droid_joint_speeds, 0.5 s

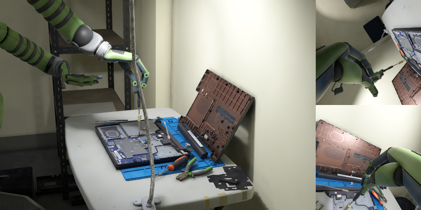R joints -17 16 -19 124 54 -34 -50, 647 -339 202, 33 -14 -93, 85 -39 36, 1, tips 17 33 146, 24 48 142, 6 50 141. L joints -89 83 -66 133 -11 -98 -36, 532 -168 201, 90 -43 0, 43 90 1, 26, tips 15 -20 147, 23 -62 144, 7 -62 144. Torso joints 351. Camera 354 -1687 597, 25 92 -31, 97 -26 0

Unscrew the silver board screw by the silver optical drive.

[-0.20, 0.58, 0.03, -0.76, 1.46, -1.18, 0.01, 1.00, 0.000, 0.000, 0.000, 0.000, 0.000, 0.000, 0.000, 0.000, 0.000, 0.00, 0.00, 0.00, 0.00, 0.00, 0.00, 0.00, 0.77, 0.000, 0.000, 0.000, 0.000, 0.000, 0.000, 0.000, 0.000, 0.000, 0.000]
